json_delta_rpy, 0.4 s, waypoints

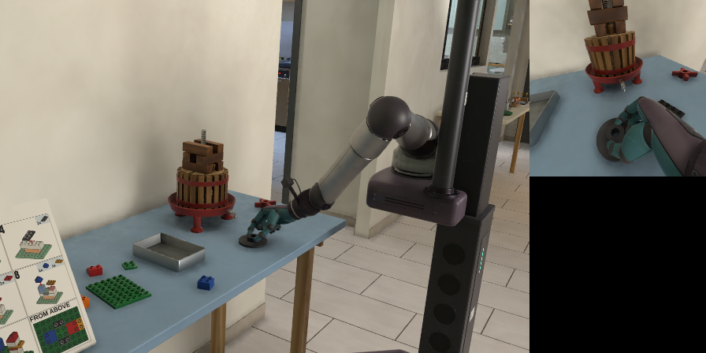R 416 302 26, 34 59 -73, 87 -50 0, 17, tips 14 23 124, 15 68 125, 7 44 67, -10 40 59, -21 39 54. Base. Camera -402 1540 620, 52 -81 -27, -83 -55 5

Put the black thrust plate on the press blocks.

{"arm": {"position": {"x": 0.1, "y": -0.5, "z": 43.4}, "rotation": {"roll": 0.1, "pitch": -0.1, "yaw": 0.0}, "grip": 0.03, "thumb": {"thumb_x": 2.9, "thumb_y": 20.0, "thumb_z": -5.0}, "index": {"index_x": 3.0, "index_y": -19.4, "index_z": -5.9}, "middle": {"middle_x": 0.0, "middle_y": 0.5, "middle_z": -3.9}, "ring": {"ring_x": 0.0, "ring_y": 1.0, "ring_z": -1.9}, "little": {"little_x": 0.0, "little_y": 1.0, "little_z": -1.6}}, "base": {"forward": 0.1, "left": 0.1, "turn_left": 0.0}}
